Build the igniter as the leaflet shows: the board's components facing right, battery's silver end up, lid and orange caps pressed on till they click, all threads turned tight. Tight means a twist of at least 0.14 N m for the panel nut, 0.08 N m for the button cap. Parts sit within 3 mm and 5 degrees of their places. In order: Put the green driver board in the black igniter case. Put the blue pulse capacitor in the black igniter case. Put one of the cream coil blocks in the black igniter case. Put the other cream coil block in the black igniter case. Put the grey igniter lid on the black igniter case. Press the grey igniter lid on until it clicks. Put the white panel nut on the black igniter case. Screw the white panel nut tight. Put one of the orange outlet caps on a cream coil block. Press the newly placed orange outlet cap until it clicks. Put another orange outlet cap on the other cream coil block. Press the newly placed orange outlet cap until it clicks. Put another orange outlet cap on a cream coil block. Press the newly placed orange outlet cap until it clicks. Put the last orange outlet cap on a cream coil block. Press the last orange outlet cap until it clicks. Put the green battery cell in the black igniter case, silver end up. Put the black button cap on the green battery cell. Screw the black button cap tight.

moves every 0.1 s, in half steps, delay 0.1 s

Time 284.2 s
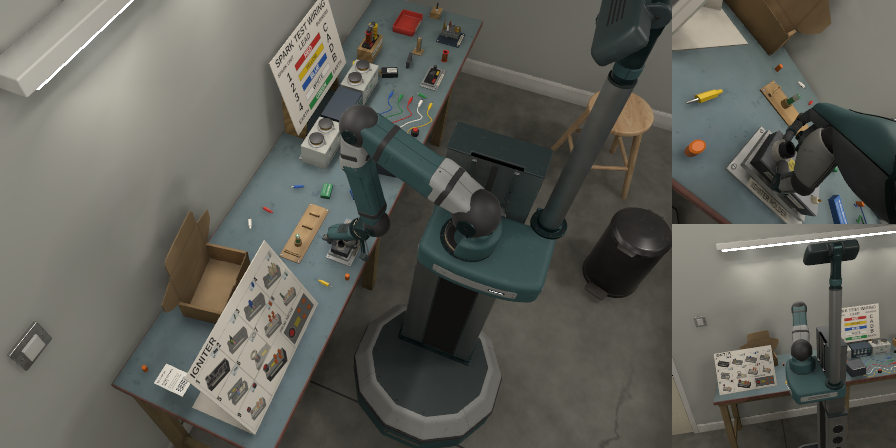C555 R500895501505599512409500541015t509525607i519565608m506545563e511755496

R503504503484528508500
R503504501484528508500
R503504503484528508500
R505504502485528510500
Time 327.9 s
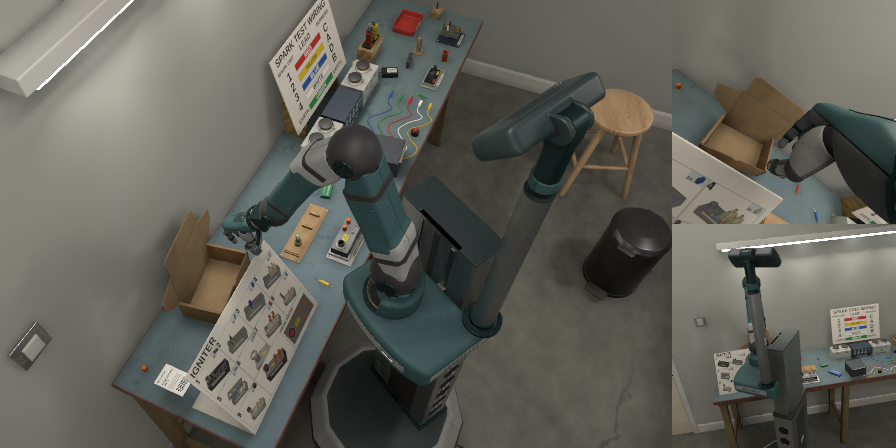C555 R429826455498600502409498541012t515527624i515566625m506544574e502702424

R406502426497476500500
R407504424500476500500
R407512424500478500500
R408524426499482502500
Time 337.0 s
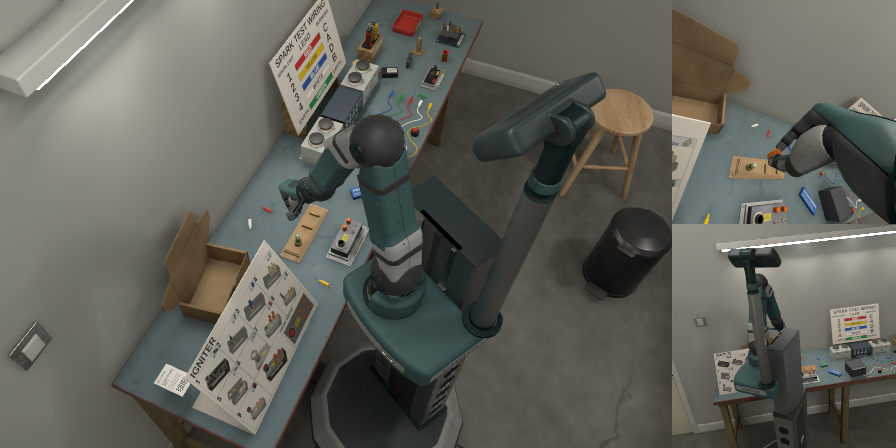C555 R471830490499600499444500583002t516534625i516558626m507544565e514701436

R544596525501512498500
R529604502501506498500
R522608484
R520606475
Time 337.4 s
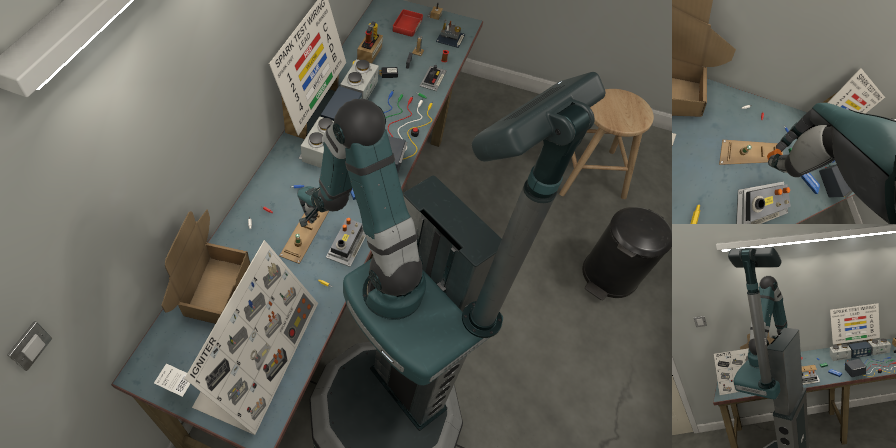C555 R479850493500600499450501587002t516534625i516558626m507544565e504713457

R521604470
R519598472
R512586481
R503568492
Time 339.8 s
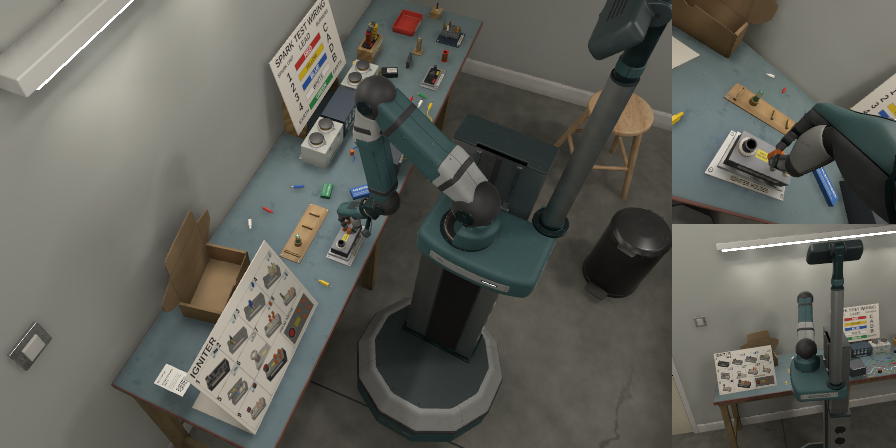C555 R508879508500600500418500557002t515534625i516558626m507544565e522739505

B472499524
B483499514
R499500498
hold
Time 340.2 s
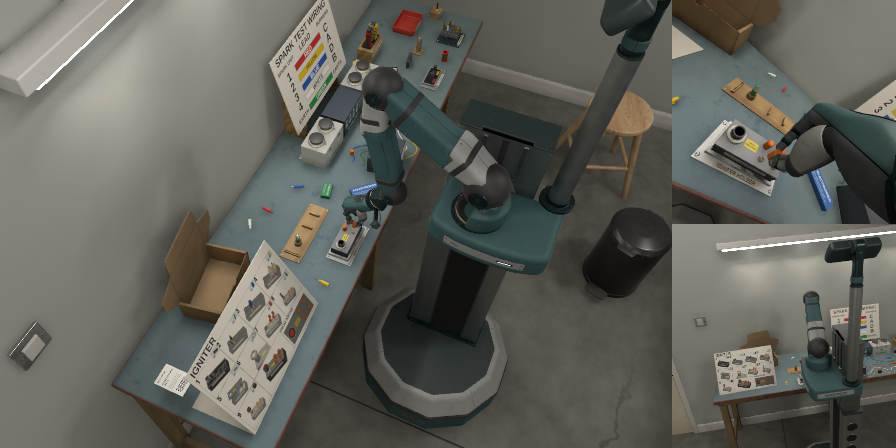C555 R511879513500600500414500552002t515534625i516558626m507544565e524739509

R500500500
hold
hold
R497514497499502503500 B500500500
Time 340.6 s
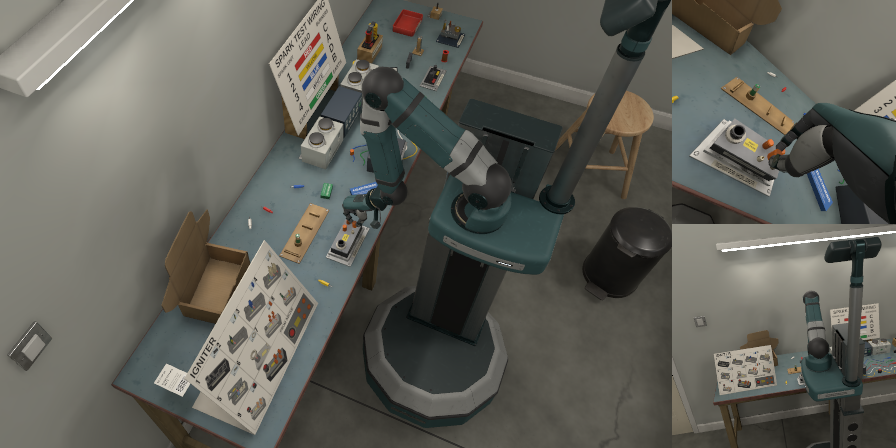C555 R511879513500600500414500552002t515534625i516558626m507544565e524739509

R491526495500502504500
R495522498
R499508498501500502500
R500500500
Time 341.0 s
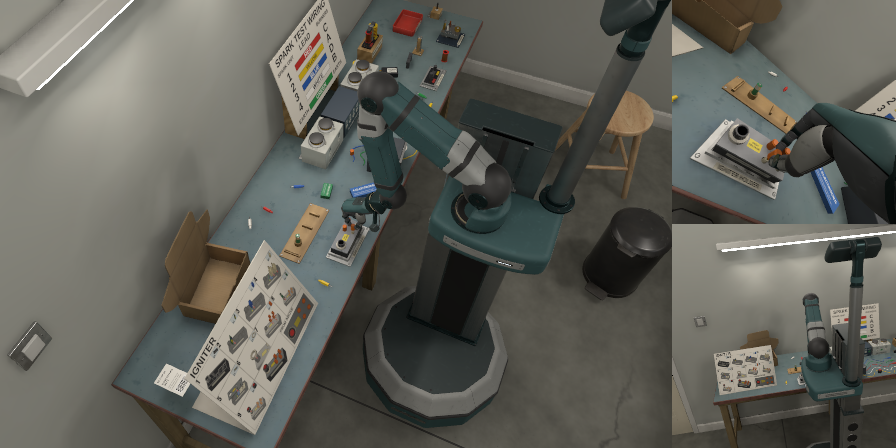C555 R510883513498600500415499552002t515534625i516558626m507544565e522744510

hold
hold
hold
R500506500
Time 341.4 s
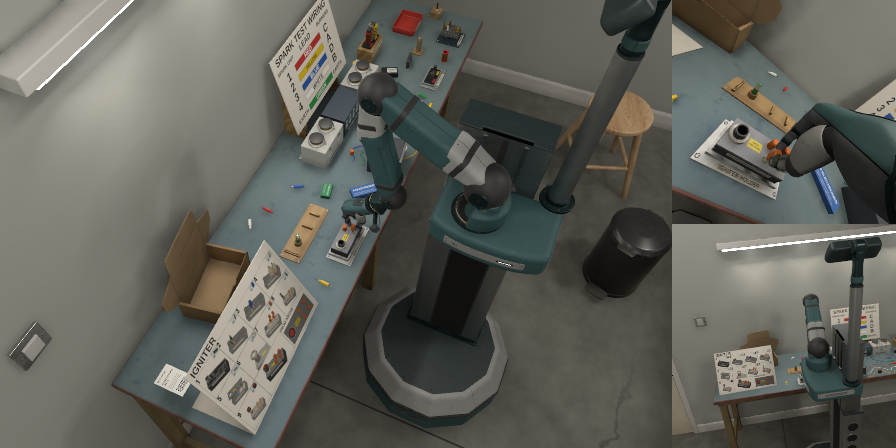C555 R509883513498600500415498552002t515534625i516558626m507544565e522744510

R500514500501500502500
R500518500
R500518500
R500510500
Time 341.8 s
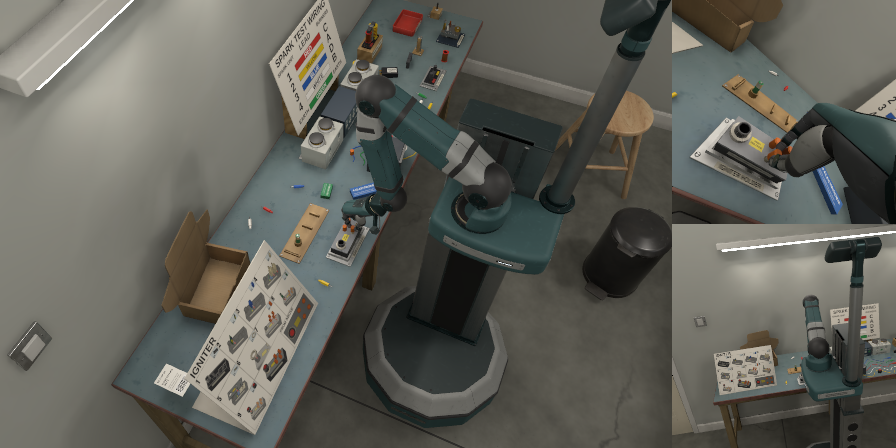C555 R509885513497600500415497552002t515534625i516558626m507544565e520748511

hold
R500500500
hold
Rt501506498i501495498
Rt500502500i500498500
Rt500499500i500501500
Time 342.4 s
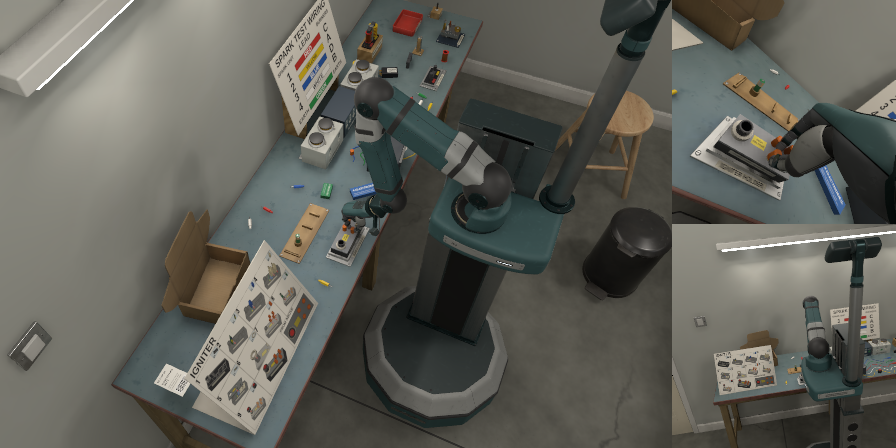C555 R509886513497600500415497552002t515534624i516558626m507544565e520749511

Rt500497500i500503500
Rt500495500i499505500
Rt500493499i499508499m500499504
Rt500497500m500500504
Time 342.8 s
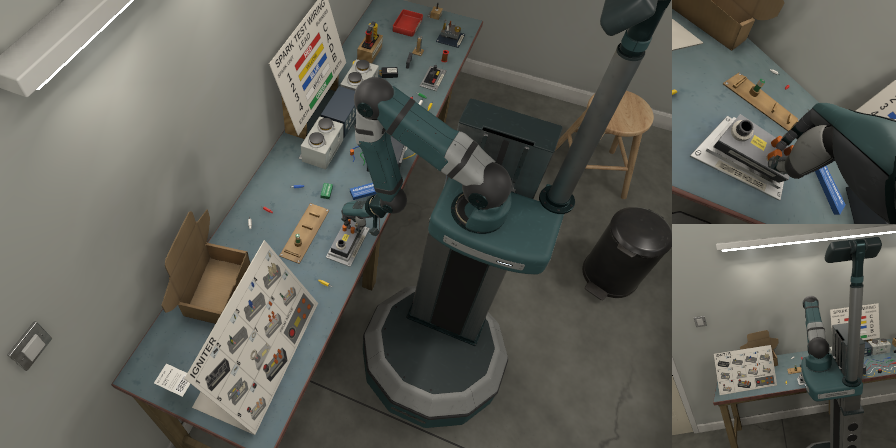C555 R509886513497600500415497552008t515530625i516561626m507544565e520749511

Rm500500504
Ri499506500m500500502
R498492501t500501500m500500502
R498486501i499506501m500500502
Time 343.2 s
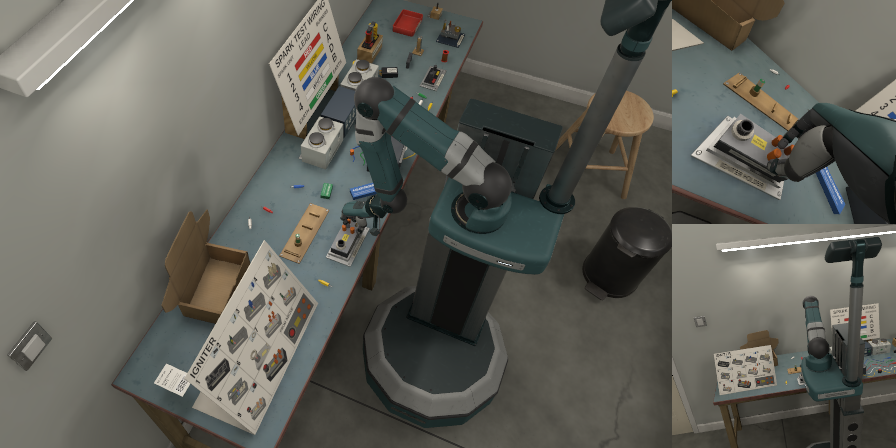C555 R509886512497600500415497552011t515528625i515564624m507544569e520748511

R500486500m500500502
R502488499i500500501m500500502
R502492499i500497500m500500502
Ri501496500m499500502
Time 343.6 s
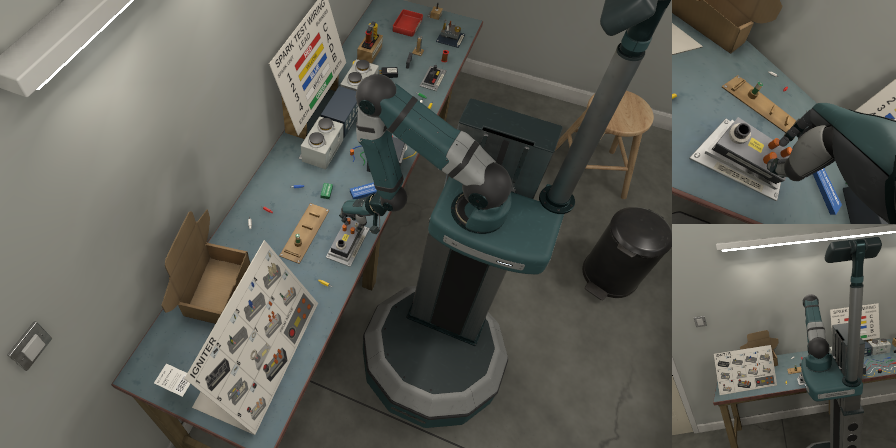C555 R509883512497600500415497552013t515528624i515569625m507543571e521745510

Rm499500502
Rt500505500i500495500m500500502
hold
Rt500505500i500495500m500500501
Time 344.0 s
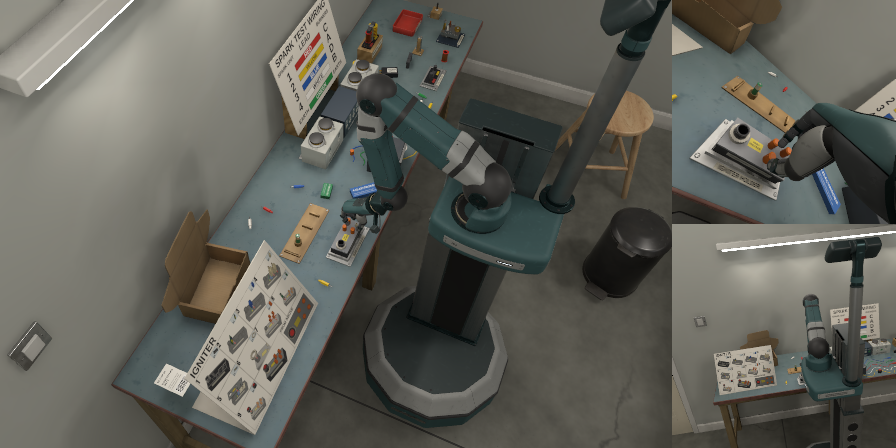C555 R509883512497600500415497552009t515530625i515564625m506543574e521745510

Rt500505500i501495500
Rt500504500i501495500
Rt500505500i501495500
Rt500504499i500496499
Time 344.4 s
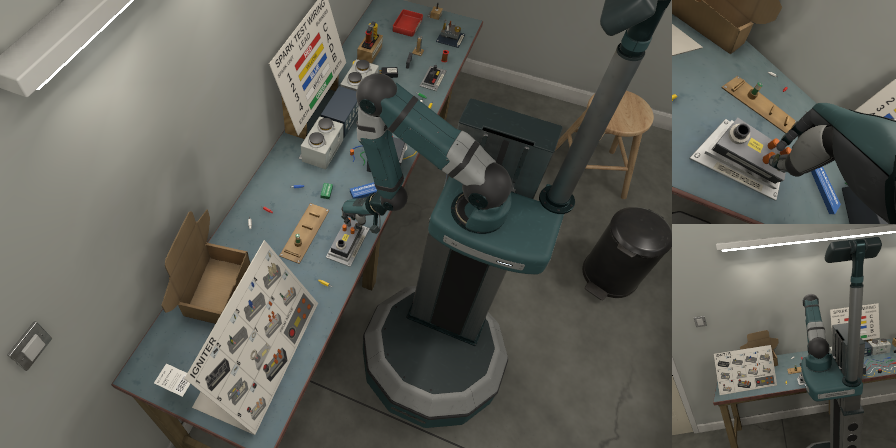C555 R509883512497600500415497552000t515536625i516559626m506543574e521745510

Rt501511496i502489496m500500497
Rt500503499i500496499m500500499
Rt500507498i501493498m500500498
Rt499500500i499500500m500500497
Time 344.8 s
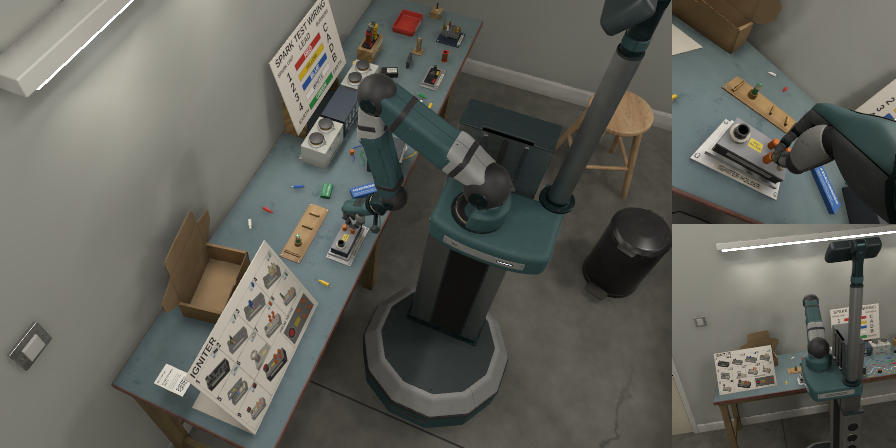C555 R509883512497600500415497552000t516541623i517553624m506543573e521745510

hold
R500502500t500497501i500503501m500500502
R500508500m500500502
R500512500m500500502
